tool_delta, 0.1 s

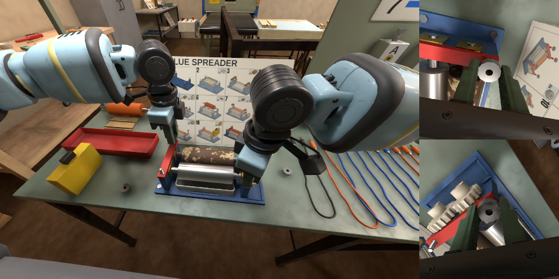R 95 318 188, 1 100 1, -52 1 -85, 26. L -110 317 323, -1 100 0, 12 0 99, 26. Base. Head 6 46. Camera 429, 0 72 70, 100 0 0

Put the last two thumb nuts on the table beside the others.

R500500498500500495474 L501500498500500496474 B500500500
